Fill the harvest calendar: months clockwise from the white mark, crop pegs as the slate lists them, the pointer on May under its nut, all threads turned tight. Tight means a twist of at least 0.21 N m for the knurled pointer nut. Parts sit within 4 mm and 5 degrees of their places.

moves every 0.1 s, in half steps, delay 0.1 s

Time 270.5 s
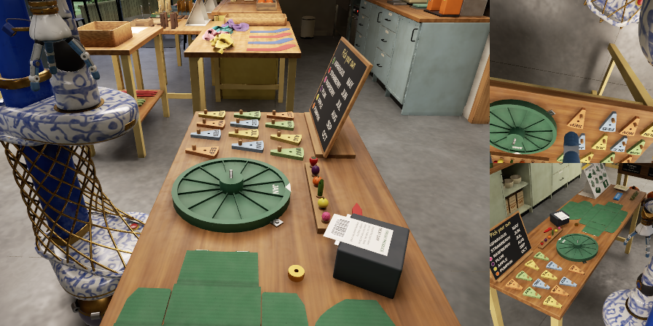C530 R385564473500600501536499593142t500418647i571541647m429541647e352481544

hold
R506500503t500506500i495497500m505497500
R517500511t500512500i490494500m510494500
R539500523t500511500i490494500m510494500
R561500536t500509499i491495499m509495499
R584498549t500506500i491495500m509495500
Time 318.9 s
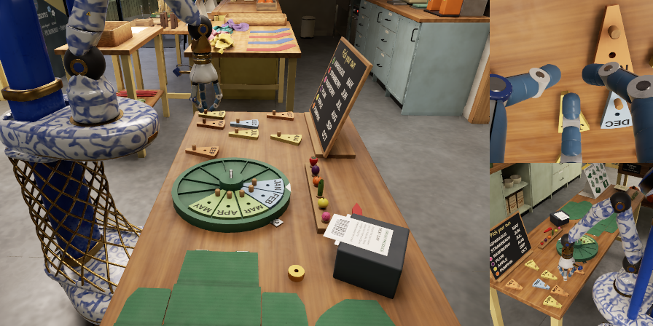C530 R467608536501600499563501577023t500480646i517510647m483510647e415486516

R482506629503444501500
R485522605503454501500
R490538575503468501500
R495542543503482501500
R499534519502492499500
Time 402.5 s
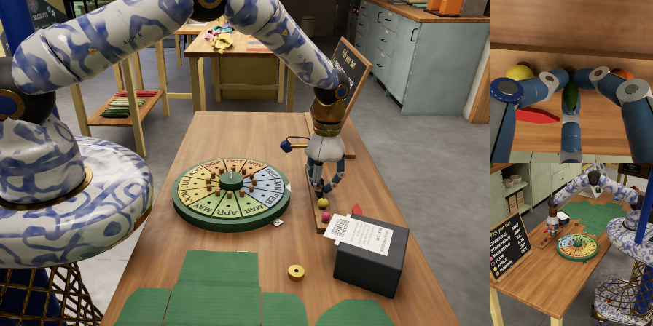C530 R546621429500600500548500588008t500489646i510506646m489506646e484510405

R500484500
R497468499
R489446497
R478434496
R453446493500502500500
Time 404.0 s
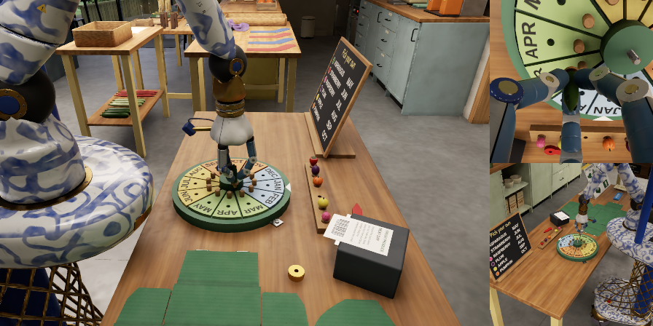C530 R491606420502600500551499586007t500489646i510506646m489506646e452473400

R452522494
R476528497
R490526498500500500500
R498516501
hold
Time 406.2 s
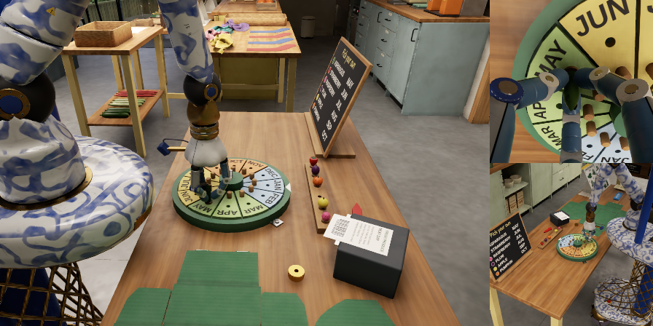C530 R478617418498600499551502586009t500488647i510506647m488507647e457477404

R500498500t500498499i502501499m499501499
R500494500t500497500i502501500m498501500
R500482500t500493500i506504500m494503500
R500466500t500497500i503502500m497502500
R500442500t500493500i507504500m493504500
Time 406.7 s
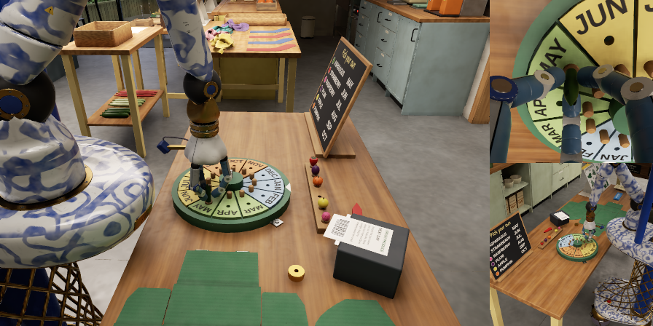C530 R479615418498600499551502586017t500483646i514508647m485508646e455476403

R503428501t500493500i507504500
R517444511499502503500
R538470525499504503500
R565488543500508500500
R587496558501510497500e541530535
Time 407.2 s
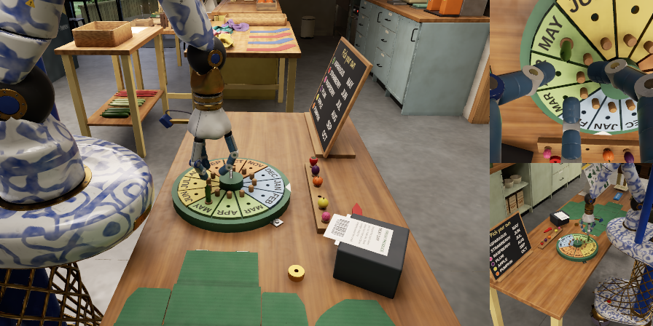C530 R482601421497600499552502585034t500475646i522513646m479512646e447470399

R603500568501510497500e552542543
R610500573501510497500
R614500576501512497500
R614500576501512497500
R612500577501512497500
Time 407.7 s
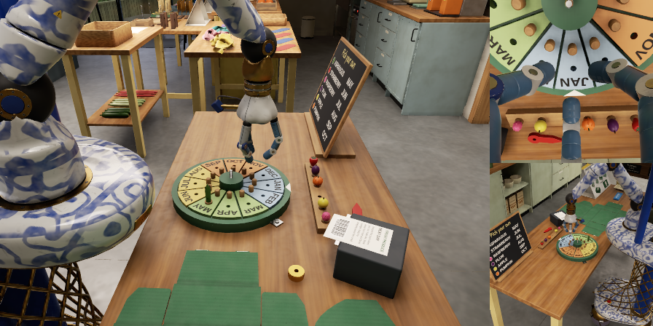C530 R510601439498600499560502580035t500475646i522513646m478512646e461482409

R614502576503512496500
R610510573503512496500
R603520568502510495500
R583540556502508495500
R560556541503506496500
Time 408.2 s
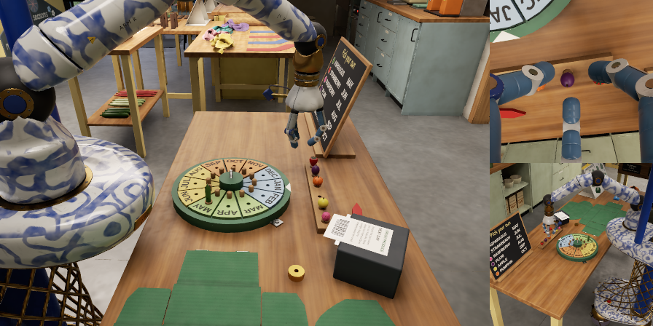C530 R539603458498600499568502573035t500475646i522513646m478512646e476507420

R535552524
R517538511
R504518503501500497500
R500506500
hold
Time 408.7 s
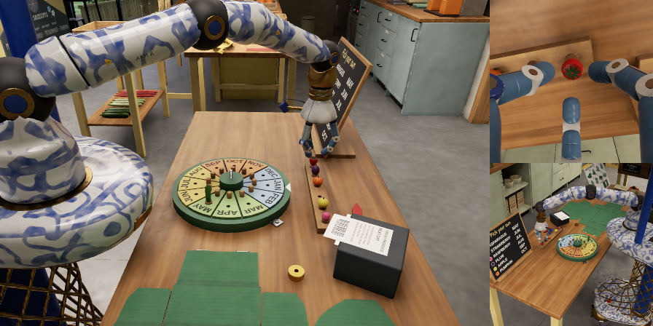C530 R548613464499600500570501571035t500475646i522513646m478512646e482525424

hold
R500512500
R501526502t500502500i498499500m502499500
R501528502t500504500i496498500m503498500
R500524500i496498500m503498500
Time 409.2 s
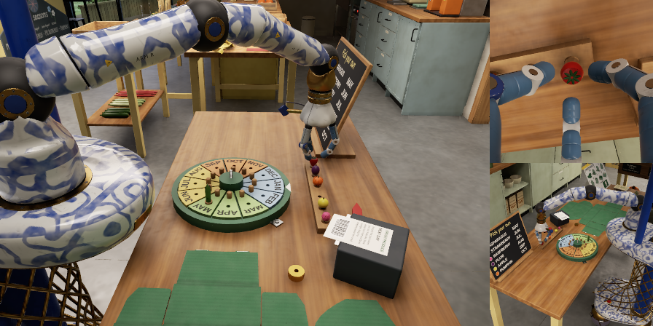C530 R548616464500600500570500571034t500475646i522513646m479512646e482527425

R499516498t500504500i496498500m503498500
R500510500t500504500i496497500m503498500
R500506500t500504500i496497500m504498500
R500502500500502500500t500504500i496497500
Rt500499500i499500500m501499500
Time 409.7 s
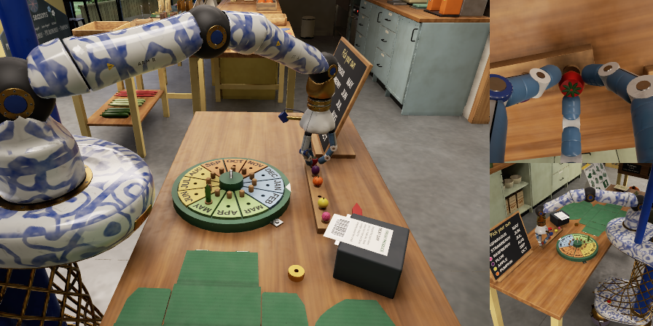C530 R548620465500600500570500571022t500481646i516509647m483510646e483530425

Rt500503498i495497497m504497497
Rt500507496i490494494m510494495
Rt500511495i486492492m513493493
R500496500i487493493
R500484500
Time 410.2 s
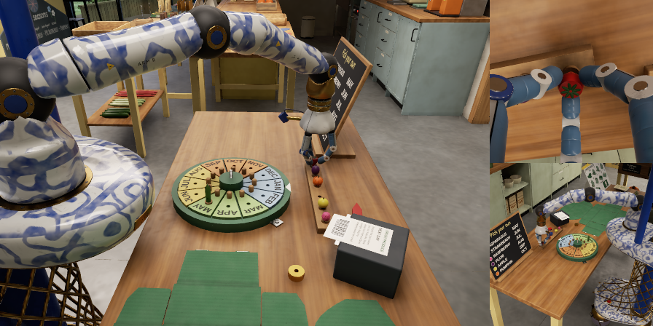C530 R548620465500600500571500570018t500483645i514508646m485508645e483530425

R499466498
R490438494
R478418489
R454422477
R428440466500500500500
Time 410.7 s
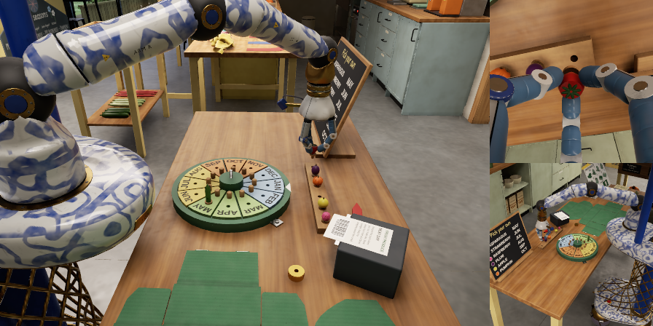C530 R546608463500600500571500570017t500483645i514508646m485508645e480518423

R403466453
R388486446500500500500
R381498440
R378500440
R378500440499500503500
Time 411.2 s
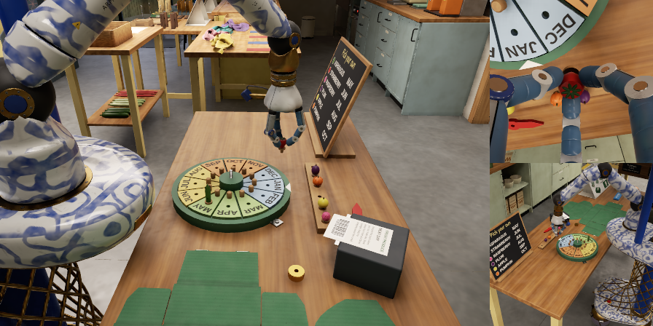C530 R521600451502600501571498570017t500483645i514508646m485508645e465488415

R379500441
R379500441501500502500
R382502442
R390510445
R402520452
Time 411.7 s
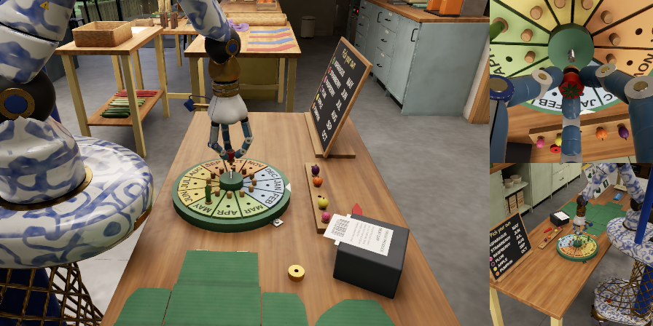C530 R488600435503600502571496570017t500483645i514508646m485508645e447472406

R425540465
R449554477
R476550488
R491534496
R496516497
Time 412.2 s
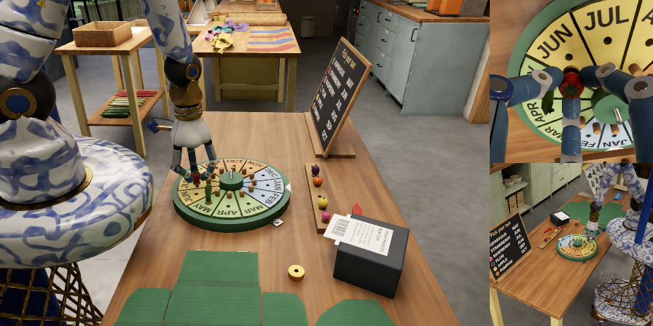C530 R471611427502600502571498570017t500483645i514508646m485509645e446472407

R499504498
hold
hold
R501502502498500501500
R499506503496500502500
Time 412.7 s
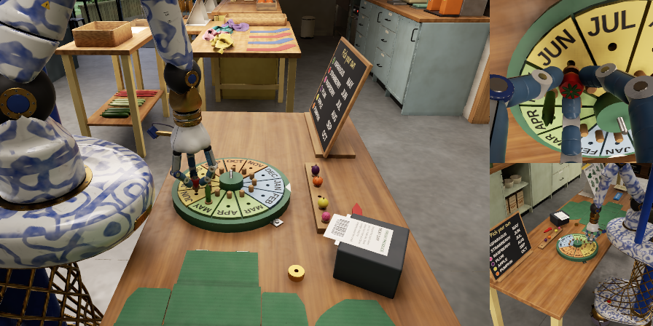C530 R471613426502600501571498570017t500483645i514508646m485509645e448474409

R498508501
R500508500
R500508500
R500510500
R500512500
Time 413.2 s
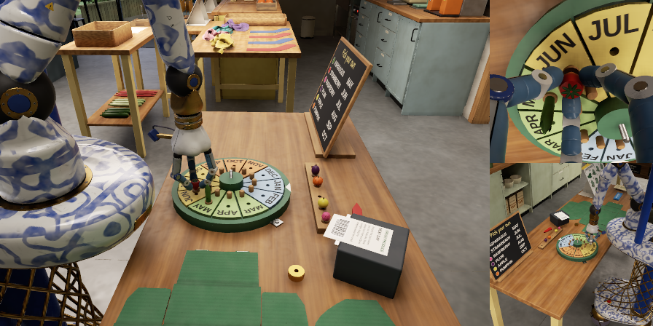C530 R470615427501600500571500570017t500483645i514508646m485509645e449475411

R500514500
hold
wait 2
Rt500504498i494496497m506496497
R500498500t500499500i499500500m501500500
Ri501500500m499501500
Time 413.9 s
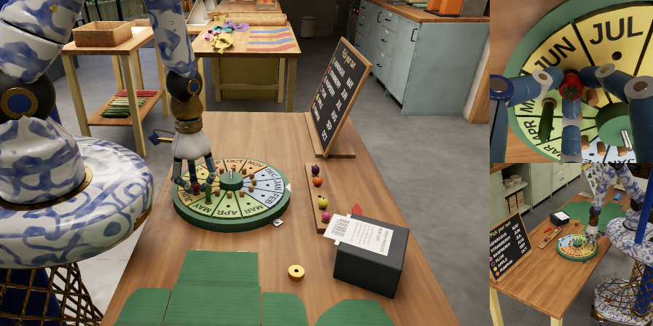C530 R470617427501600500571500570017t500483645i514508646m485508645e451477412

R500498500t500499500i501501500m499501500
Rt500498500i502501500m498501500
R500496500t500497500i502501500m498501500
R500482500t500497500i503502500m497502500
R502464499t500497500i504503500m497502500
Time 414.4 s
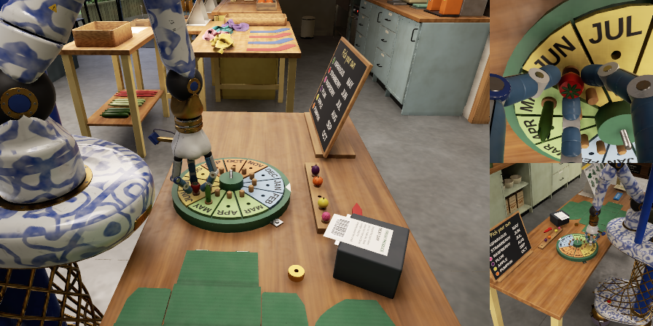C530 R470617427501600500571499570023t500480646i517509646m483510646e451476412

R509444495500498500500t500497500
R520434492500494500500t500498501m498501501
R548450484500488500500e485482467
R577476478498482501500t500499501i501500501e519504481
R604494470498476501500
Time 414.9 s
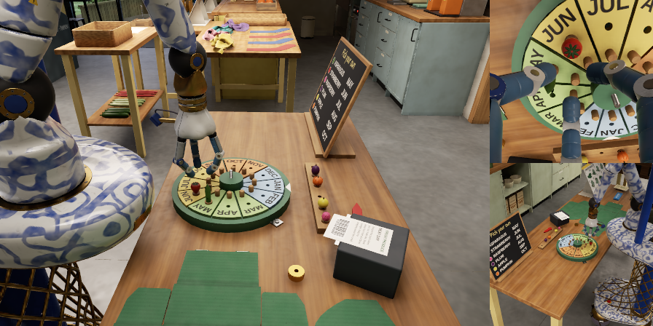C530 R475604425501600500568499574032t500476646i520512646m479512647e443469403

R623498463498470501500i501500500
R630500459500468500500
R631500461499468498500
R630500459499468498500
R630500459499468498500
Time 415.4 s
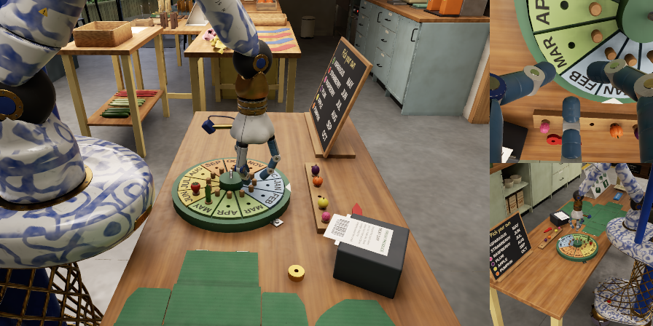C530 R507603416499600500546500589033t500476647i521512646m479512647e460477396

R628508460499470498500
R619518465501470497500
R596540472501476497500
R570556479500484496500
R540552490498490496500
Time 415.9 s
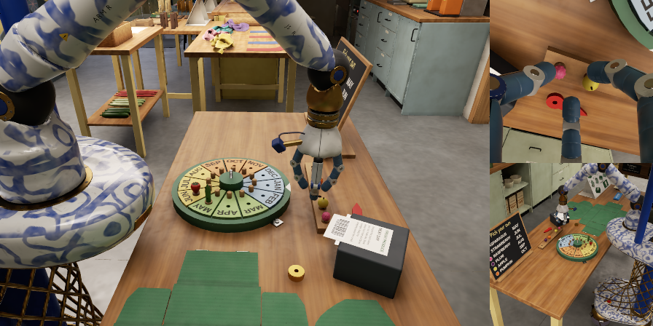C530 R539607406499600501520500598033t500476647i522512646m479512647e478494388

R517536498
R503518501
R501506502501500497500
hold
hold
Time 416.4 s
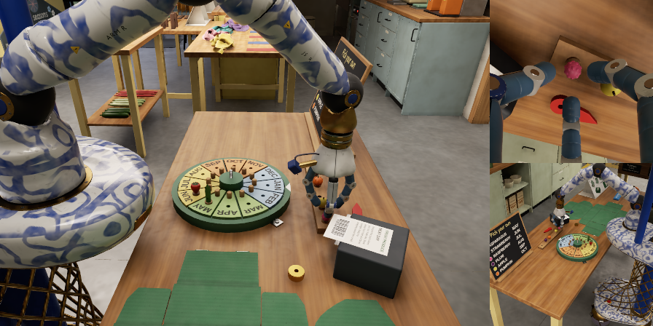C530 R545615404500600500515500599033t500476647i522512646m479512647e483502388

R498512501
R498526501t500503500i498499500m503498500
R499530503t500506500i496498500m505497500
R499524503
R498516501t500506500i496498500m505497500
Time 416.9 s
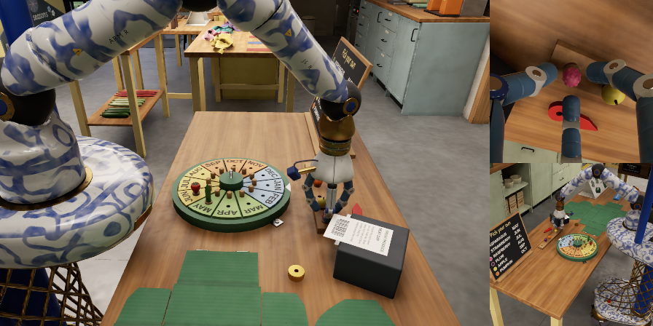C530 R545620405500600500515500599028t500478647i520511646m481511647e485504388

R500508500t500506500i496498500m505497500
R502504499t500506500i496498500m505497500
Rt500506500i496498500m505497500
Rt500501499i496498500m501499499
Rt500504498i496498498m505497497
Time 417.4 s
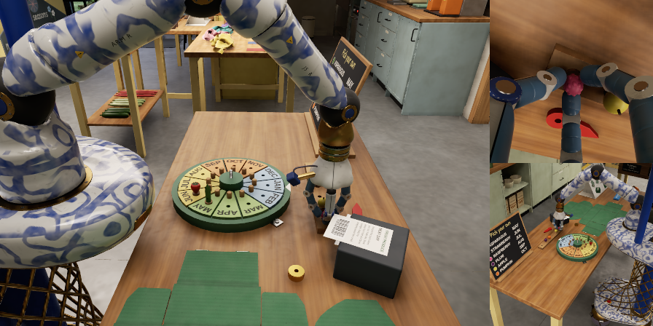C530 R545622405500600500516500599015t500486647i515509647m487507648e485506388

Rt500508496i491495495m510494494
Rt500512494i487492492m515492491
R498496501
R498484501m514492492
R498466501
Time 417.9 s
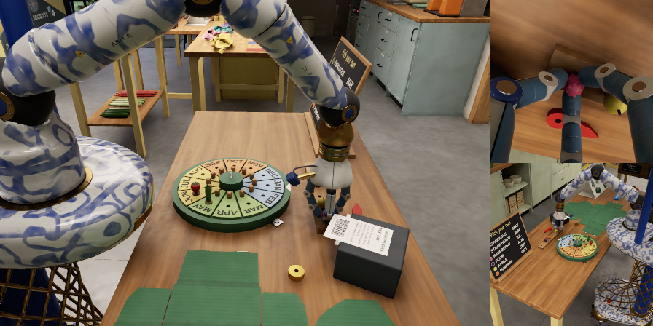C530 R545622405500600500516500599012t500488646i514508646m488507646e485506388

R490442503500498500500
R477428508501494502500
R456440519501484502500
R433462531500476500500e456444512
R409480541500468500500e453444518
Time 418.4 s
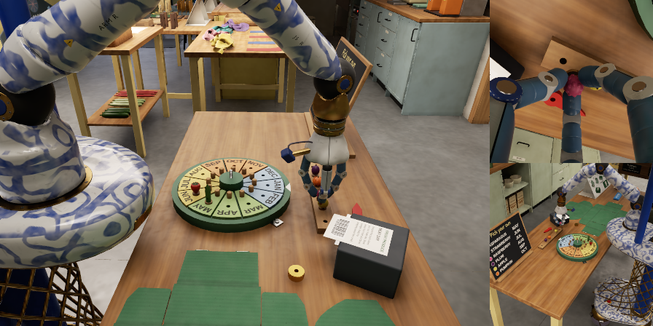C530 R539608407501600501510499600012t500488646i514508646m489507646e478495388

R390492549501460502500
R382500550501458502500
R380500551500458500500
R379500554498456501500i487494493m512491493
R379500554499456503500
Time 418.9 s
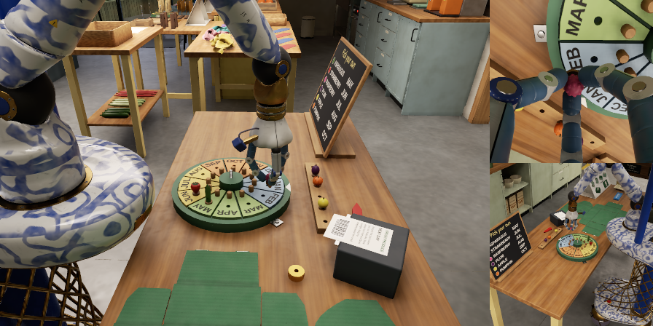C530 R511606419502600501475499597012t500488646i514508646m489507646e465481392

R379500554501458502500
R380500551501458502500
R390502549501460502500
R403508544501466502500
R429526533501474502500
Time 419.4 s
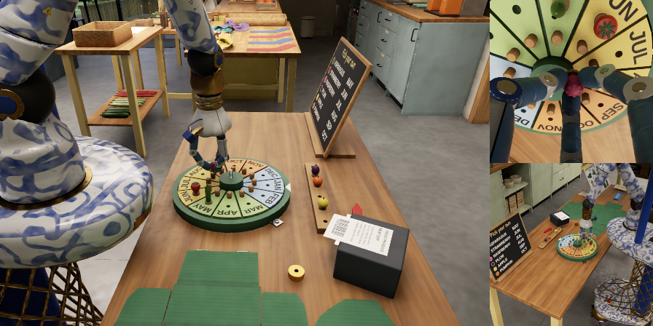C530 R479606433502600502440500580012t500488646i513508646m488507646e452473400

R452540521501484502500
R476540510501492502500
R493530504
R500516500
hold
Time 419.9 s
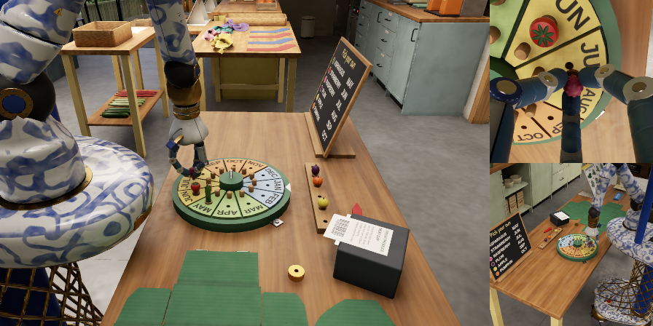C530 R468614438501600502429499571012t500488646i513508646m488507646e453477409

R500498500500500500500
hold
R502500499
R505504497500500504500
R508508498502500508500
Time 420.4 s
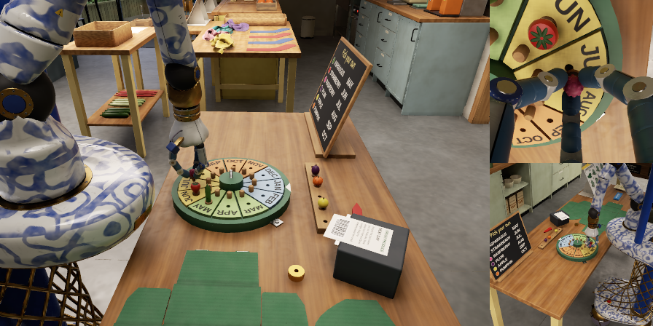C530 R468615438501600502429499571012t500488646i513508646m488507646e454477409

R506508499
R500508500
R498508501
R500510500
R502512499
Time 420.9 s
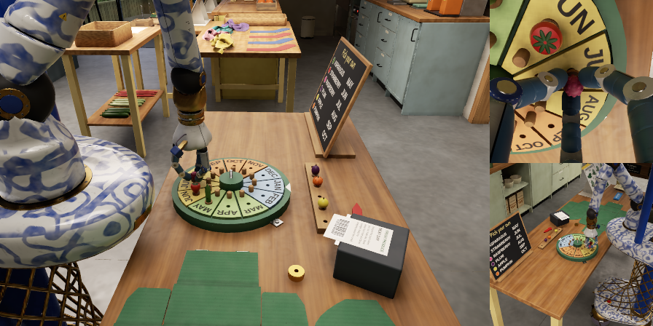C530 R469617438497600503429496571012t500488646i513508646m488507646e458479408

R500514500
hold
hold
Rt500508496i491494495m510494495
R500500500t500503499i497498499m504498499
R500498500t500499500i501500500m499500500
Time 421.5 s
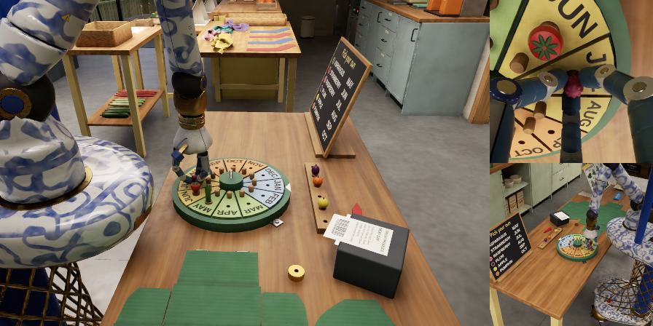C530 R469619438497600503429496571012t500488646i513508646m488507646e459481410

Rt500499500i501501500m499500500
Rt500498499i501501499m498501499
R500496500t500498499i502501499
R500482500t500493500i505503500m495503500
R500462500t500496500i503502500m497502500
R509434500t500492500i506503501m494504500
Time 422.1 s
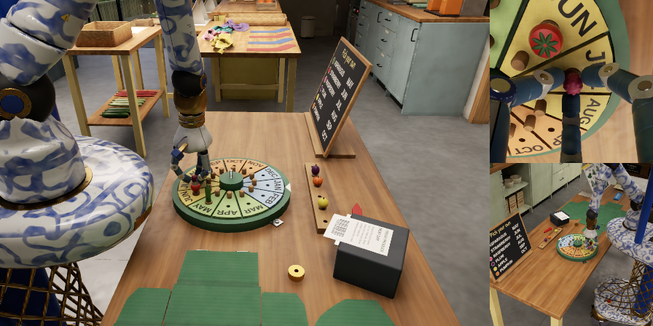C530 R469618438497600503429496571020t500483646i517510645m485509646e458480408

R522414502t500495500i504502501
R549418508500502500500i502501501
R580436515498504501500e496492475
R610464521498504501500
R627486524499504498500
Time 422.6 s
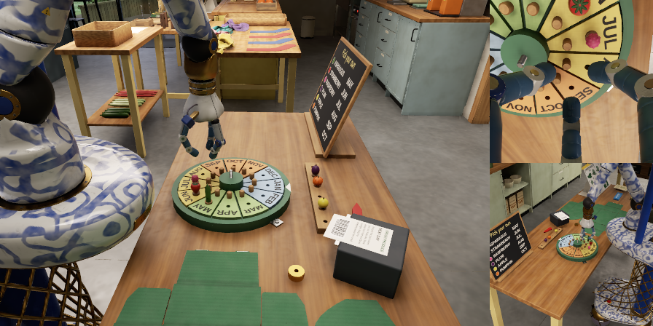C530 R479599440498600503430496572033t500476646i522513647m479512646e452472397

R637498525499506498500
R639500524498506496500
R639502524498506496500
R637504525498506496500
R636516526498506496500
